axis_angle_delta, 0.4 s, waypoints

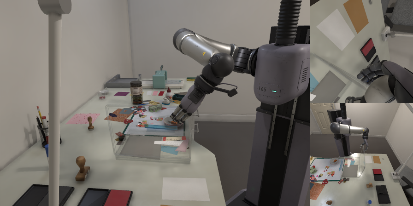R 483 -97 205, -13 -72 -69, 89 22 -40, 40, tips 12 13 104, 18 65 105, 3 65 105, -10 66 102. Camera 950 381 487, -56 -76 -34, -79 61 -4

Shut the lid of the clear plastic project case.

position: -6.3 -6.3 -0.9; rotation: 0.96 0.21 0.20 28.6; gripper: 3.9; thumb: 0.0 0.0 0.0; index: 0.0 0.0 0.0; middle: 0.0 0.0 0.0; ring: 0.0 0.0 0.0
